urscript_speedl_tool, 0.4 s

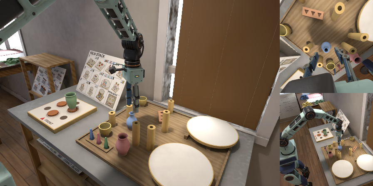R -27 396 697, 0 100 -1, 41 -1 -91, 68. Base. Camera 539, 1 44 90, 100 -2 0

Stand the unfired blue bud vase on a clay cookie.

speedl(in_tool([-0.001, -0.003, 0.128, 0.00, 0.00, -0.02]), a=5)
rq_move(130)
set_base([0.000, 0.000, 0.000])
